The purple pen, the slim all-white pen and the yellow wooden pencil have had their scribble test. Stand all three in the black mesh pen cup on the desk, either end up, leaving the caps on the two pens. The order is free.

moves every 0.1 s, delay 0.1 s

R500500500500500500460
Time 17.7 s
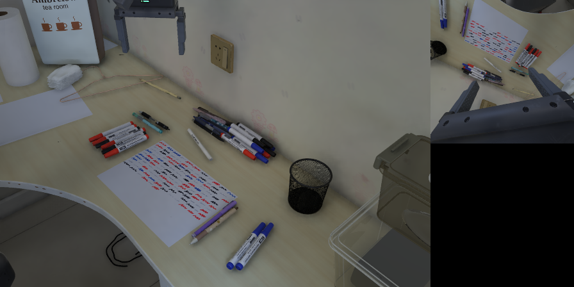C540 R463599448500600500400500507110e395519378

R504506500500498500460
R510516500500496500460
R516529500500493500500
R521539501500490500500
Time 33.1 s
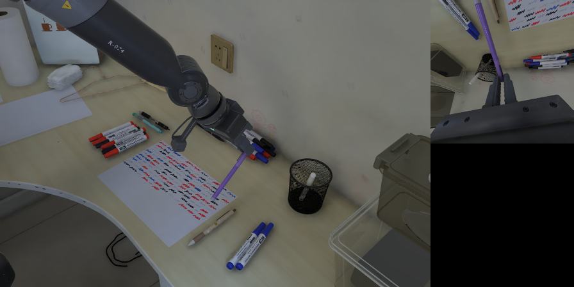C540 R516636416557579521440523576010e411525376

R526469505509500482500
R529471506509500483500
R531473505509500483500
R531478507509500483500
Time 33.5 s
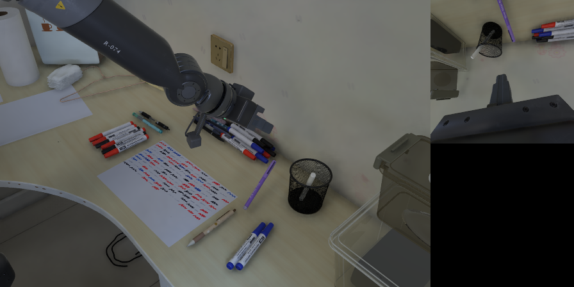C540 R527624418574561529446528580000e413524371

R520487503506500489500
hold
R500499500501500499500
hold
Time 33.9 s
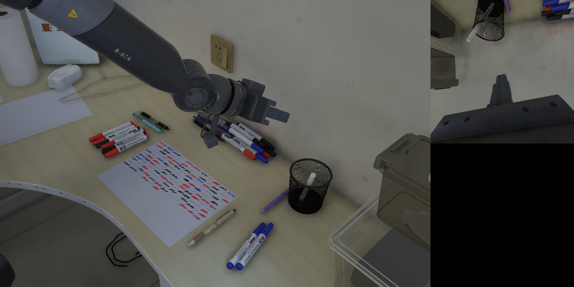C540 R532621419580551532449528581000e416526370

hold
hold
R499506497499500503534
R498512494497499507500
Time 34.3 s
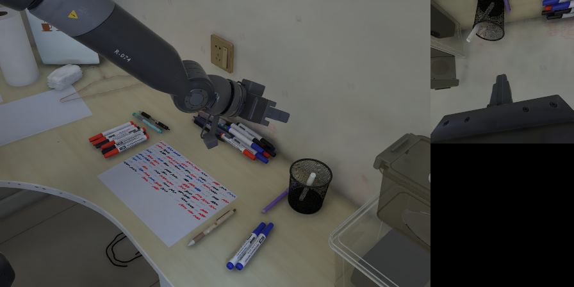C540 R532622419579552532449528581000e416526370

R497520491496499512500
R495524490495498514500
R495528489494498516500
R494529489494498517500
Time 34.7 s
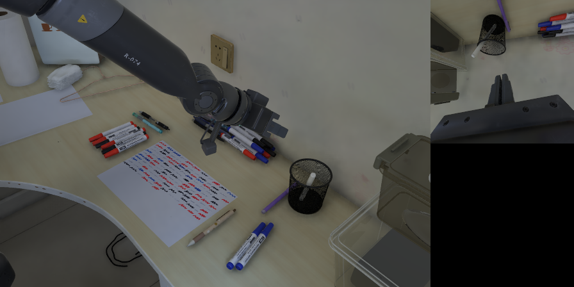C540 R531631415568568529442523578012e420527366

R493530489494498518500
R493530488494498518500
R493531489494498518500
R493531490494498517500
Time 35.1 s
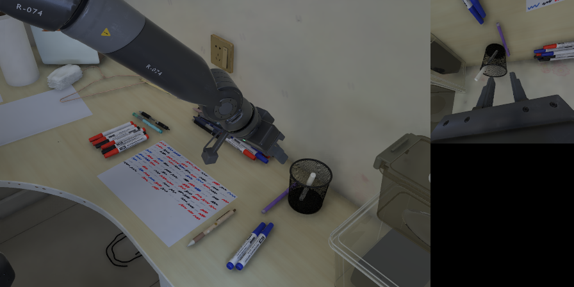C540 R528643410548584524435515575034e428532364

R493531490493498517500
R493530492493498517500
R494529493494498517500
R496527493495498515500
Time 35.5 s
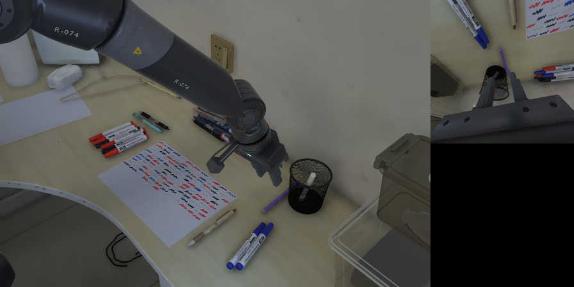C540 R525656407526595517431506572034e436540365

R498524495496498512500
R499519497497499509500
R500513498498500505500
R500509499499500502500
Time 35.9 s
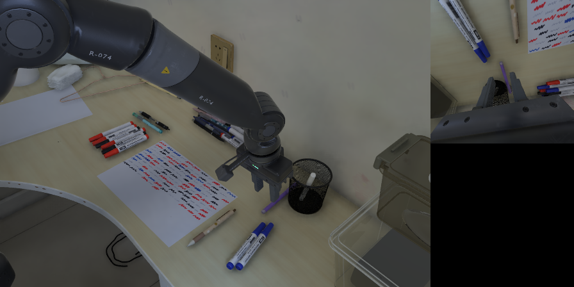C540 R525664405513598513429500571034e443546366

hold
hold
hold
hold
R501509501
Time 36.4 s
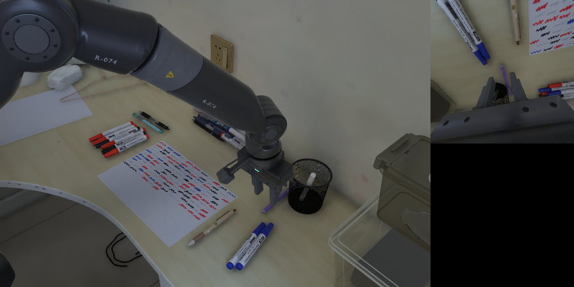C540 R525665405512598512429500571034e443547366

R501518503
R502523503
R502520503
R502517502
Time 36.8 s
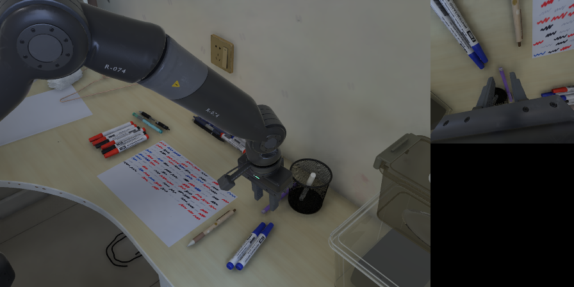C540 R525673406512598512429500571034e447552368

R501512502
R501508500
R501504500
hold
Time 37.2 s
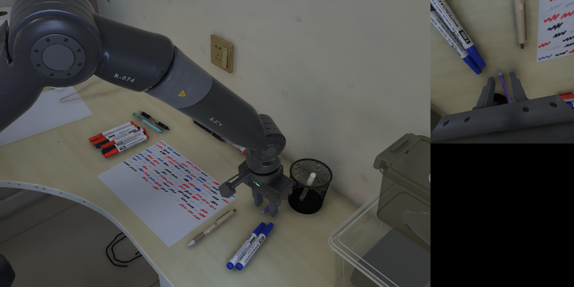C540 R526677407512598512429500571034e448554369

hold
R500500500500500500466
hold
hold
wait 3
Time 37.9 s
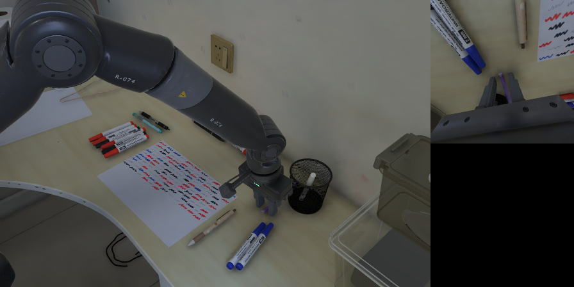C540 R526677407512598512429500571018e448554369

hold
hold
hold
hold
R498491502
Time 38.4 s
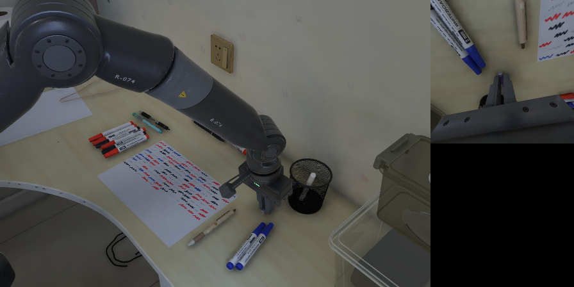C540 R526677407512598512429500571008e448554369

R496483504498498500500
R495476506494494500500
R495476506490491501500
R496473507487488501500
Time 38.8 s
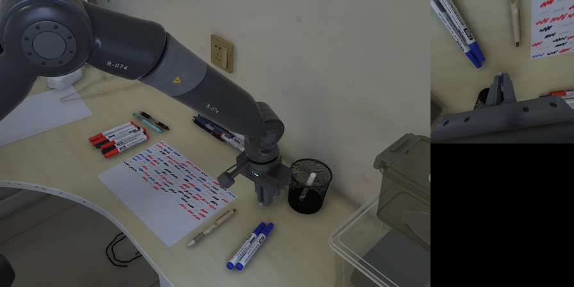C540 R524669409512599506424505565008e444550372

R497472505486487501500
R498472506485486501500
R498472505485486501500
R499472505485486501500
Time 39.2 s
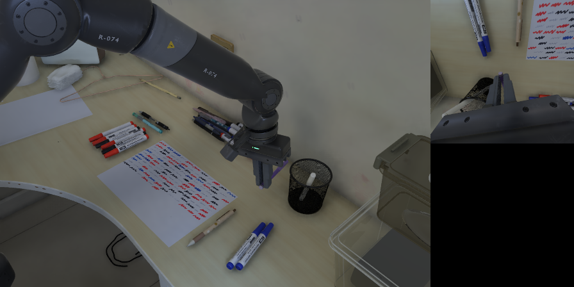C540 R523658411511599489413515547008e439548380

R501471504485486500500
R502472504485486501500
R503472504485486501500
R505473502485486501500
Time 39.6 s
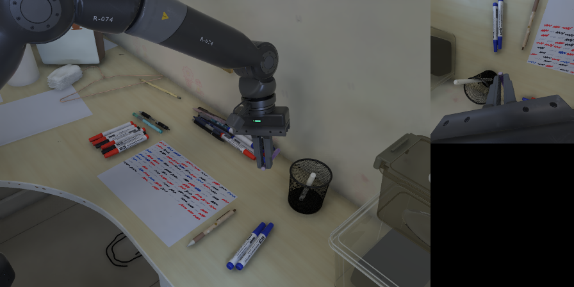C540 R524646412514595471406522525008e436547386

R506472503485486500500
R508473502485486501500
R510473502485486501500
R512474500486486501500
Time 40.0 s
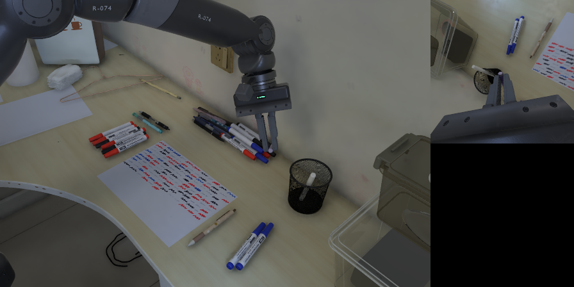C540 R527635413521587456403524501008e434549391

R514474501486486500500
R516476499485486500500
R518478499485486500500
R520480497485486501500
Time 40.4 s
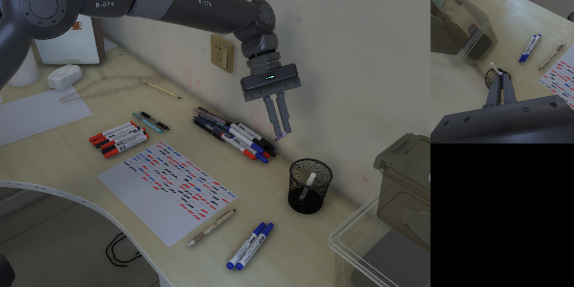C540 R533625413530577444405521478008e434551395

R522481497485486501500
R523485496485486500500
R525487496486486500500
R527492495486486500500
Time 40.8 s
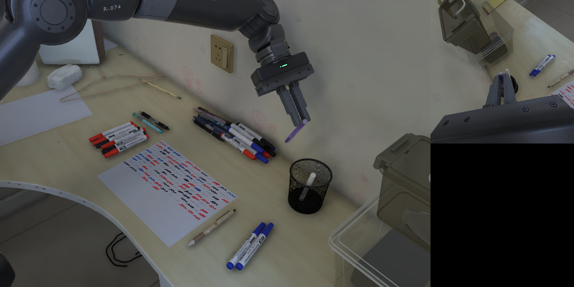C540 R542619412542565437411514456008e435555398

R527496495486486500500
R525500495486487500500
R521503495488488501500e507510501
R517505496492491500500
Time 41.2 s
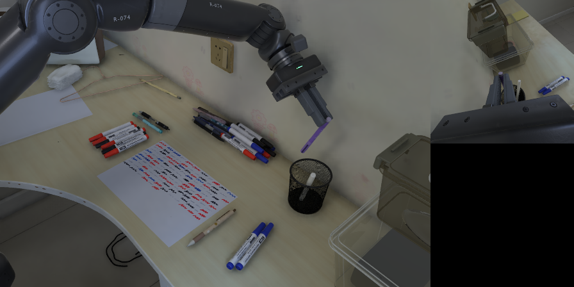C540 R553618410553553434421503439008e438560400

R512506496495495500500
R506505500497497500500
R502501500
R500499500
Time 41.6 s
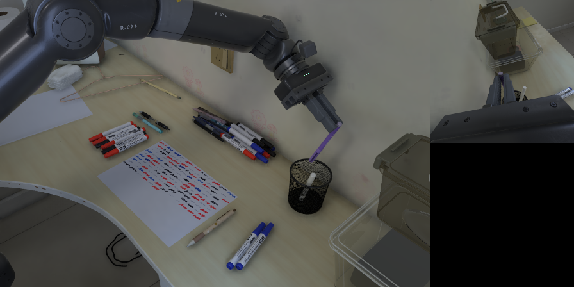C540 R556620409556550434424500435008e440562400

hold
hold
R500511500
R500522500
R500535500
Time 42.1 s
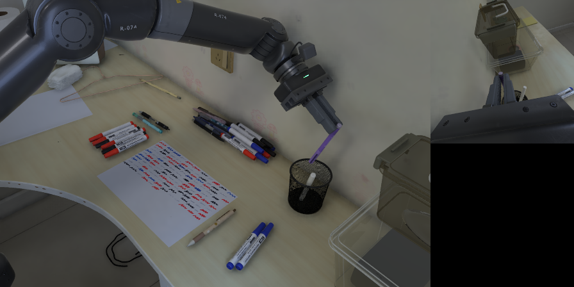C540 R556624409556550434424500435008e440564400

R500539500
R500541500
R500537500
R500530500
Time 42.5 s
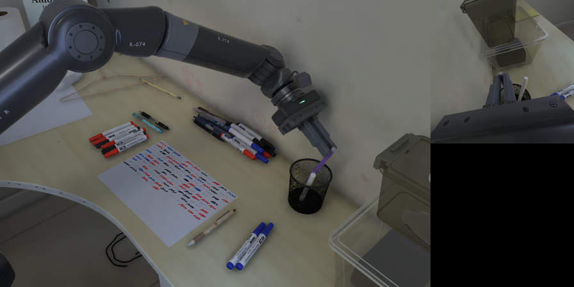C540 R556638409556550434424500435008e442569403

R500524500
R500516500
R500509500500500500514
R500503500
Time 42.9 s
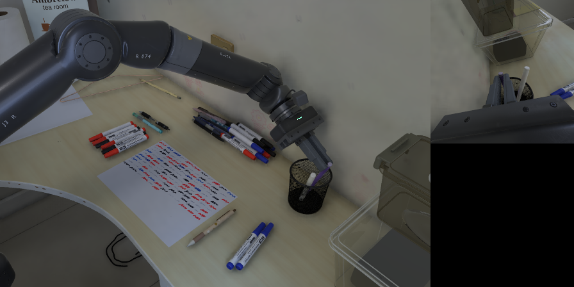C540 R556647409556550434424500435008e444574405

hold
hold
hold
hold
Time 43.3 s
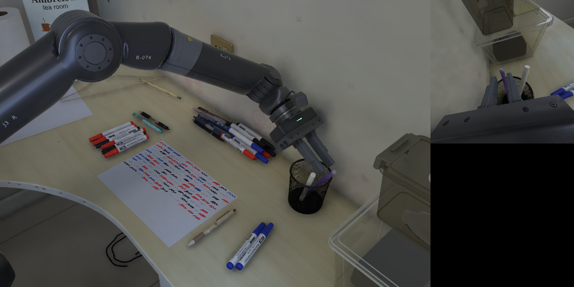C540 R556648409556550434424500435022e444575405

hold
hold
R495491505500500500524
R488482512501500500500
R478476523504499503500
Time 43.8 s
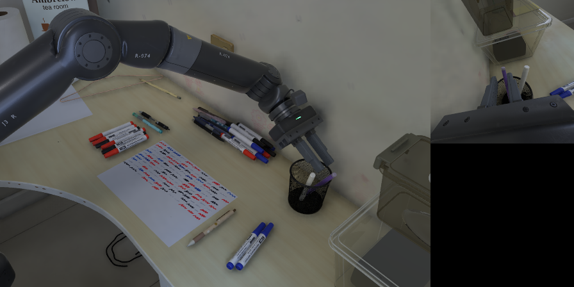C540 R554644411557550435424500435026e442572405

R470478530507498506500e484470495
R464481537510497507500
R460486539511497508500
R457491542511497509500
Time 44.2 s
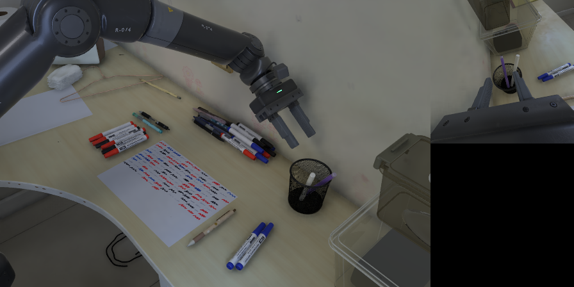C540 R540637425554562443427501432046e435560404

R457494543511497509500
R457497544511497509500
R457499544511497509500
R457502544511497509500
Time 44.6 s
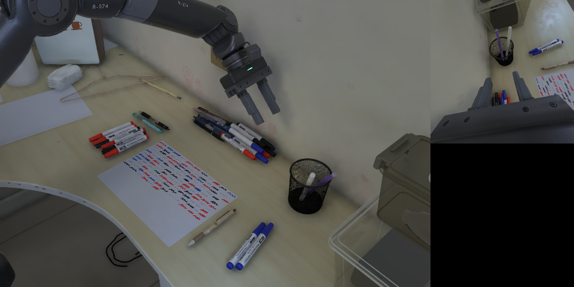C540 R524635440548575454429503429046e429553403

R456504545512497509500
R457505545512497509500
R458506545511497509500
R458508546511497509500
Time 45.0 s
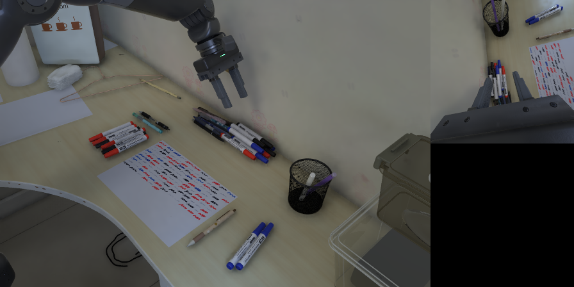C540 R504637460539587471432506427046e424549404

R458509546511497509500
R459511546512497509500
R460513547512497509500e501505505
R461514547512497508500e503508506
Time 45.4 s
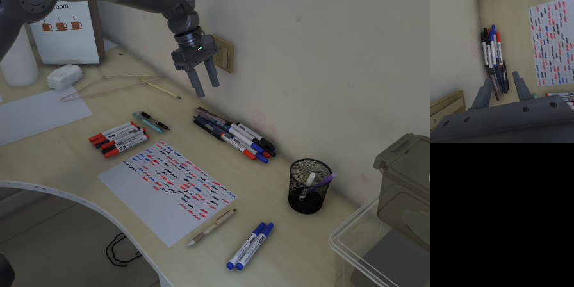C540 R487641479529595487435509425046e422550406

R463516547511496508500e503511509
R464517548511496509500
R465519549512497509500
R467522549512497509500
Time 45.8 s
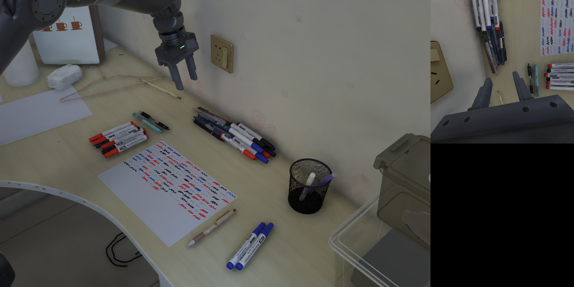C540 R474647496518598500437512424046e423553410

R470524548512496508500
R476527546511496508500
R482527542510497508500
R490526534508498506500
